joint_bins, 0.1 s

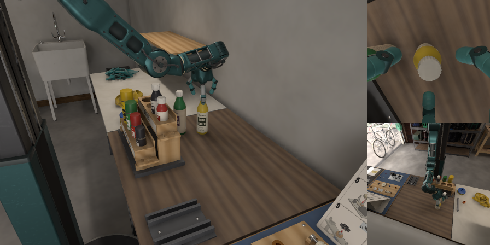R joints -15 39 58 49 -103 65, 552 244 196, 14 27 -95, 69 -72 -10, 76, tips 0 -46 152, 40 23 152, -40 23 152. Torso joints 841. Base. Camera 186 -741 619, 24 85 -47, 96 -28 -1

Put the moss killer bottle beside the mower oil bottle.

128 130 110 126 138 117 131 128 128 128 128 128 128 128 128 128 128 128 128 128
